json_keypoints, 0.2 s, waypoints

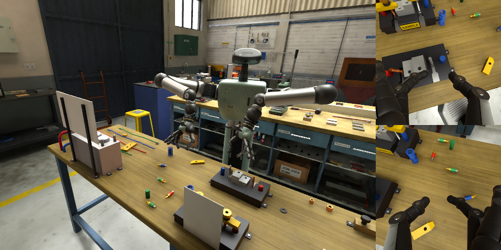R 534 -235 152, 58 4 -81, 9 -100 2, 35, tips 0 -27 145, 23 102 129, 0 26 146, -23 100 132. L 500 48 162, 49 -29 -82, -54 -84 -3, 41, tips 0 30 145, 23 -102 129, 0 -29 146, -23 -102 129. Base. Camera 1442 155 655, -87 -35 -35, -38 93 2
{"right": {"points": [464.0, -239.9, 249.5, 531.7, -208.1, 151.7, 536.7, -262.9, 152.8], "thumb": [0.0, -27.2, 144.8], "index": [23.0, 102.1, 129.2], "middle": [0.0, 25.5, 146.3], "ring": [-23.0, 99.5, 132.0]}, "left": {"points": [441.5, 82.9, 261.2, 483.5, 23.0, 161.3, 516.7, 74.0, 163.2], "thumb": [0.0, 30.0, 144.8], "index": [23.0, -102.4, 129.2], "middle": [0.0, -28.5, 146.3], "ring": [-23.0, -102.4, 129.2]}, "base": [0.0, 0.0, 0.000]}

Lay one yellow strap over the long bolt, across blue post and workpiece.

{"right": {"points": [461.4, -326.7, 269.6, 533.5, -306.2, 171.8, 528.9, -361.6, 172.7], "thumb": [0.0, -27.5, 144.7], "index": [23.0, 102.2, 129.1], "middle": [0.0, 24.9, 146.2], "ring": [-23.0, 102.8, 129.4]}, "left": {"points": [420.9, 7.0, 241.1, 449.5, -60.7, 141.4, 492.6, -17.4, 143.1], "thumb": [0.0, 30.2, 144.7], "index": [23.0, -102.1, 130.0], "middle": [0.0, -28.6, 146.2], "ring": [-23.0, -102.1, 130.0]}, "base": [0.1, -0.1, -0.001]}
